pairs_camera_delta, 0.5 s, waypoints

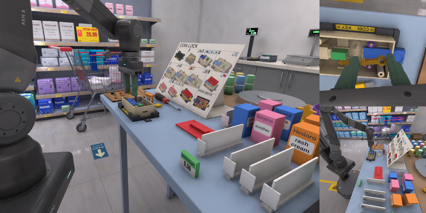R -114 -61 735, -3 94 34, -63 -28 73, 44. Base. Camera 266, 3 -94 -33

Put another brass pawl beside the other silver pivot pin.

position x=+12 y=+25 z=-41 rotation rx=-0.5 ry=+9.4 rz=+3.4 grip=-10 | base forward=+0 left=+0 turn_left=+0.0
